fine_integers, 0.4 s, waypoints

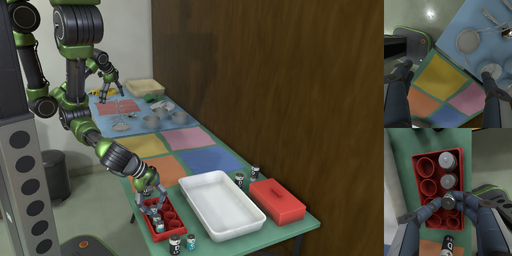R 135 -482 858, 9 -19 -98, -90 40 -16, 17, tips 0 -18 145, 12 16 146, -12 17 146. L 462 203 1026, 0 0 -100, 98 17 0, 126, tips 0 75 145, 12 -74 147, -12 -74 147. Base. Camera -408 -1111 1523, 70 60 -40, 66 -75 3
13550,-48209,85842,16722,-26053,3330,1719,0,-1752,14478,1151,1648,14576,-1152,1706,14621,46219,20291,102622,-20202,-24052,11,12610,0,7518,14543,1151,-7409,14653,-1151,-7409,14653,0,0,0

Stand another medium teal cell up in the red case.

13515,-48250,84781,16723,-26043,3334,217,0,-669,14086,1151,736,14253,-1151,627,14240,46210,20286,102628,-20198,-24048,-3,12610,0,7519,14542,1152,-7410,14652,-1152,-7410,14652,12,-15,-1
